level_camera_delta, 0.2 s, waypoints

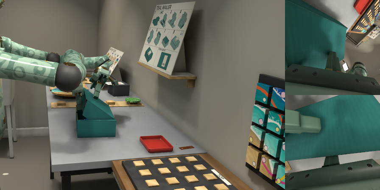R -250 371 1283, 12 98 14, 26 10 -96, 0. L -184 325 1313, -4 59 -80, 43 -72 -55, 0. Base. Camera 468, 1 23 97, 100 -7 0

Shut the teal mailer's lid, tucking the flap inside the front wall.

R496504499505500485500 L489518496504501495500 B500500500
